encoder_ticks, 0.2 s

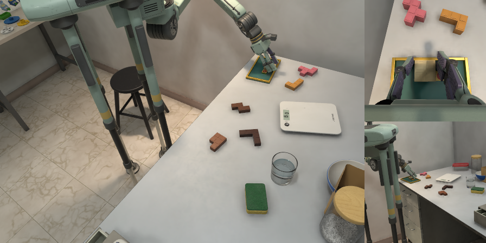R joints -48 103 107 126 -68 -39 142, 694 -189 35, 36 -45 -82, -78 -63 0, 55. Torso joints 618. Base. Camera -55 -1129 872, 18 68 -71, 92 -37 -12
1505,3215,3264,3477,1272,1607,3658,55,618,0,0,2048

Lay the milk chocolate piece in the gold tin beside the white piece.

1504,3219,3260,3478,1265,1607,3660,64,618,0,0,2048
